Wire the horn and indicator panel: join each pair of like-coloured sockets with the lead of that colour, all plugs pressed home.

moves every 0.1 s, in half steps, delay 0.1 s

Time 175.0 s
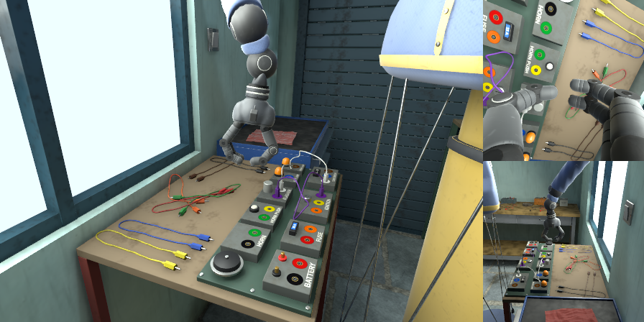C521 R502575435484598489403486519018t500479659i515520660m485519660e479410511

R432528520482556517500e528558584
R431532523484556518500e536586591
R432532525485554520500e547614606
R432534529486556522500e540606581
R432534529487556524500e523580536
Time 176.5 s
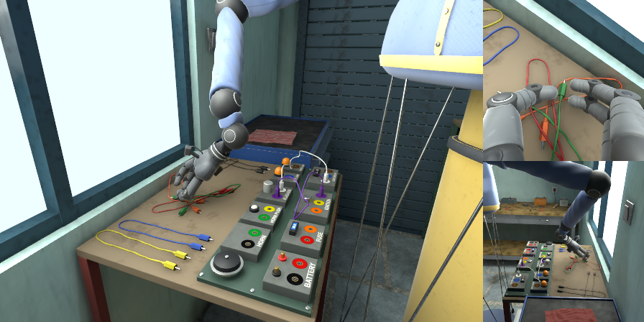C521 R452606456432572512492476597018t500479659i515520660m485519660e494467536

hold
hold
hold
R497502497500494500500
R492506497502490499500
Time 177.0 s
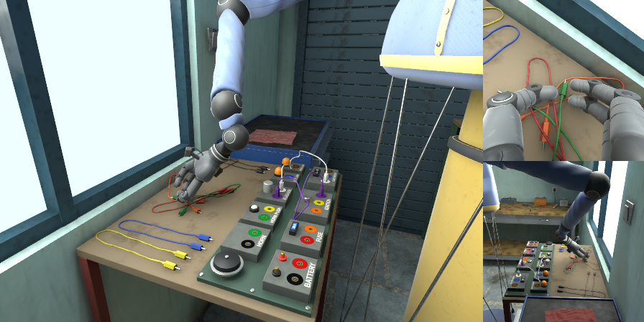C521 R451607455431572511490476597018t500479659i515520660m485519660e493465536

R493510499
R496512502500498500500
R499512503e497502495
R501508502e503506501
R503506501e504508505
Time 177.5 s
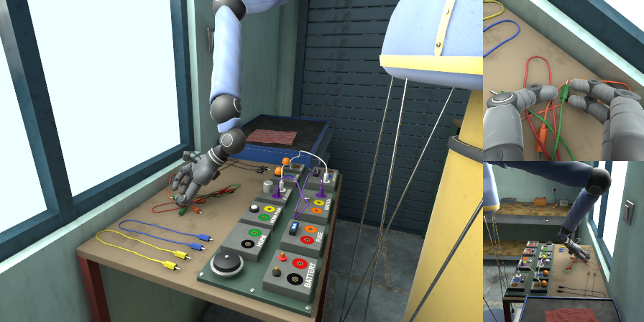C521 R449610456431572509487475596018t500479659i515520660m485519660e491464533

Re502504499
hold
hold
R501500497
R502500499
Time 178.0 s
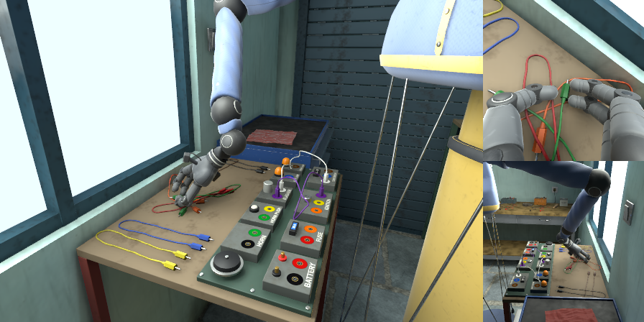C521 R449611456431572509487476596018t500479658i515520660m485519660e492465534

R502500499
hold
hold
Rt500504500i500496500m500496500
Ri500495500
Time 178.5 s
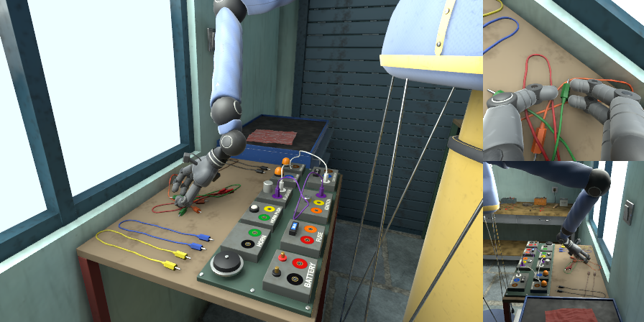C521 R449611456431572509487476596016t500480658i515519660m485519660e492465534

Rt500504500i500495500m500495500
Rt500503501i500495500m500498500
Rt500503501i500495500m500501500
Rt500503500i500495500m500501500
Rt500504500i500495500
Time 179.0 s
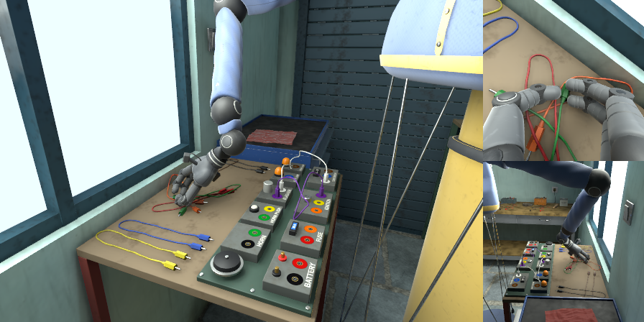C521 R449611456431572509487475596007t500486659i515511660m485518660e492465534

Rt500504500i500495500
Rt500504500i500495500
Rt500504500i500495500
Rt500499500i500499500
Rt500507495i500494496m500493497
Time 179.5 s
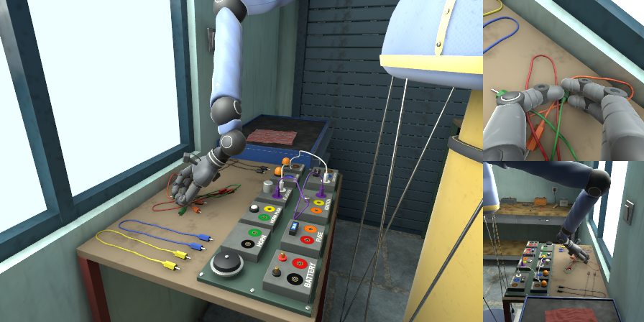C521 R449611456431572509487475596000t500490659i515505660m485519660e492465534

Rt500515489i500488492m500486493
Rt500521485i500484489m500481490
Rt500520485
Rt500520485m500479489
Ri500488492
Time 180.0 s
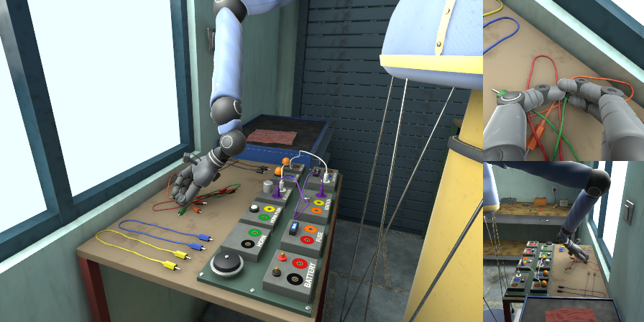C521 R449611456431572509487475596000t500491658i515500657m485520661e492465534

hold
hold
R502494499
R502488499
R501480497
